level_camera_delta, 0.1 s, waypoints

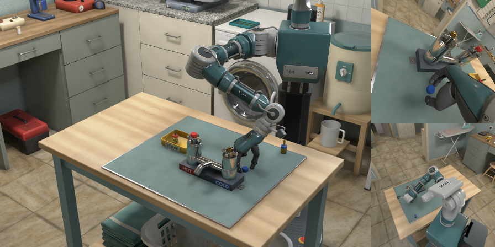R 201 978 1508, 0 100 0, -96 0 -28, 32, tips 15 22 124, 24 69 125, 6 70 125, -10 41 61, -22 40 54. Base. Camera 1001, -1 47 88, 100 1 0

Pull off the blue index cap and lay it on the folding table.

R500500500500500500499t500501500i500500500m500501500r500498503l501500504 B500500499
